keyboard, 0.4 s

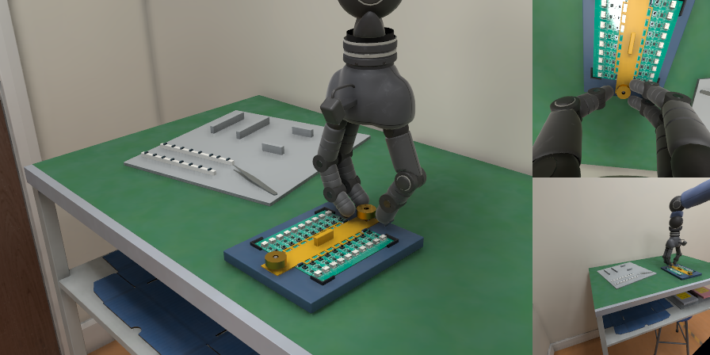R 108 364 711, 1 100 0, -72 1 70, 25, tips 0 -24 177, 15 23 178, -15 23 178. Camera 1189, -2 41 91, 100 5 0

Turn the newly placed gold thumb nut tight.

> d1 w2 q43
